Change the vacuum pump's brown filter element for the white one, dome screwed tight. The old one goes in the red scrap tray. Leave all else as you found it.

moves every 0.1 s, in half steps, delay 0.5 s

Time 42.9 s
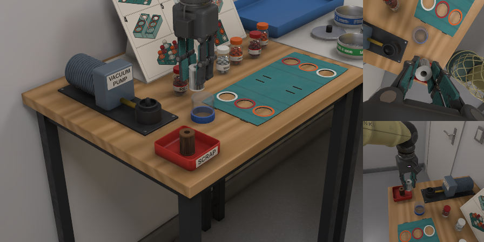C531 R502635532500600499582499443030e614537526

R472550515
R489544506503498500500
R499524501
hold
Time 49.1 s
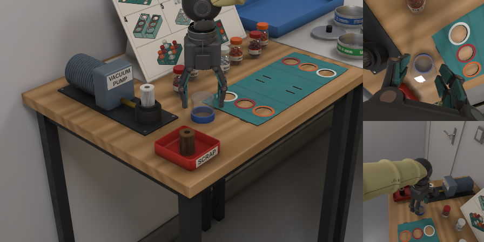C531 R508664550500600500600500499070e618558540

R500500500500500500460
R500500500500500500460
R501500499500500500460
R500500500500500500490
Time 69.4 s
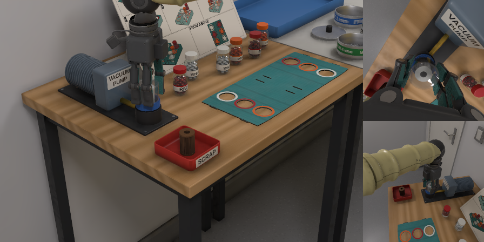C531 R477656548500600500543500590052e593576532

R503500503501604501500e495480490
R503500503501606501500
R503500503501608501500
R503500503501608501500e494476483
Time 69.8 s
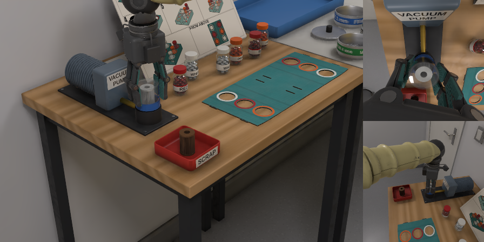C531 R477656548500600499593500538052e592572529

R504500501503606500500
R506500503503606500500
R507500501503606500500e489474479
R507500501501606499500
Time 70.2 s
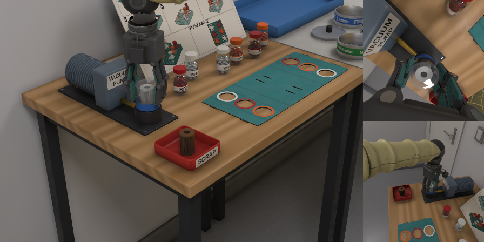C531 R476656548500600499592500461052e590568526

R506500500501606499500
R507500498501608499500
R507502498500610497500e483478471
R507502498500610497500
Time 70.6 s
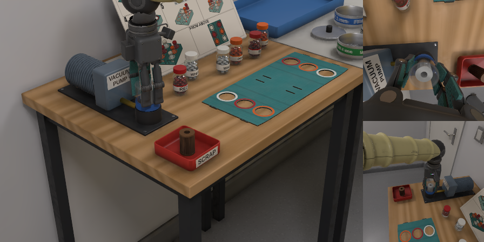C531 R476656548499600499524500403052e588562521

R506502497499612499500
R506502497499612499500e482486467
R506502497499612499500
R504502496500612500500
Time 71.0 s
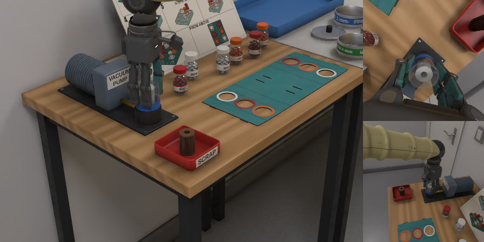C531 R476656548499600500455499411052e585557516

R504502496500612500500e480486465
R503502497500610500500
R503502497500610500500
R501502496500608500500
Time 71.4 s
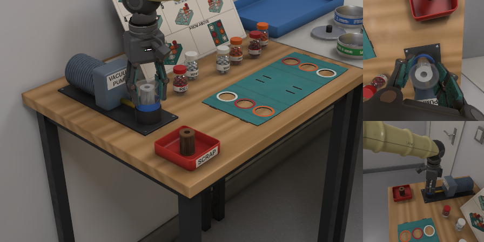C531 R476656548500600500401500486052e580553507

R500502497500600500500
R500502497501586501500e482496472
R500500497501568501500
R499500499501558501500
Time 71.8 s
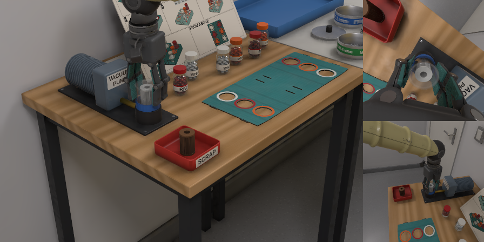C531 R477656548500600500418500557052e576551502

R499500499501554501500
R499500499501552501500
R500500500500552500500
R501500499500546500500
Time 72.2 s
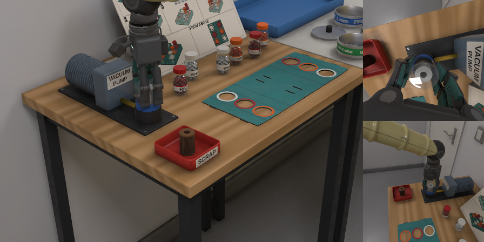C531 R477656548500600500479501598052e572550494

R501500499500530500500
hold
hold
R501500499500504500523
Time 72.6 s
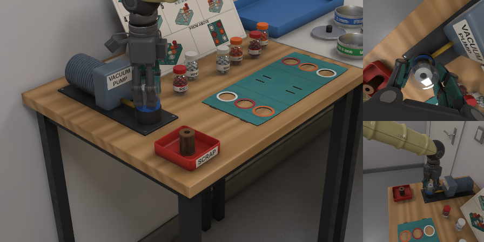C531 R476657548500600500518500598053e569549489

hold
hold
hold
R500498500500500500504
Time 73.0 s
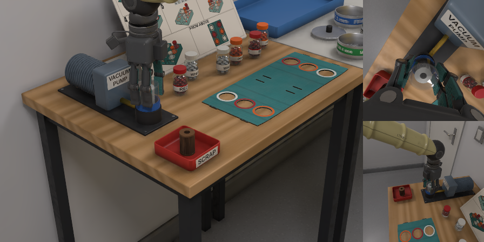C531 R476657548500600500537500593052e568550487

R500482500
R500458500500500500508
R501432499
R506418497500500500509e520462494
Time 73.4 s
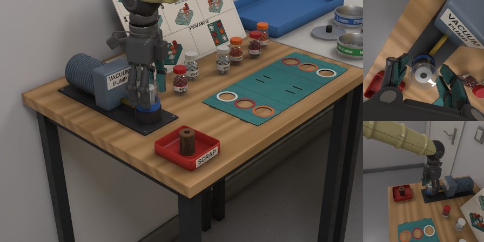C531 R477657548500600500538500592075e568550487

R515416492e527450489
R531426485500500500511e530440479
R546436472e537428469
R558442464499500499506e543424463
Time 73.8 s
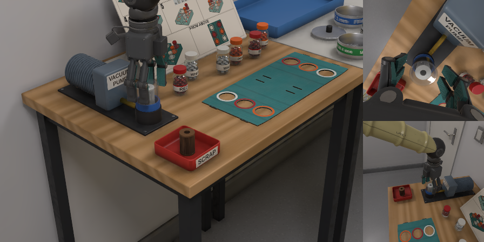C531 R477651548500600500538500592088e569546486

R553454467e539438468
R540468477e529456478
R521484489e515478490
R506494497e504494498
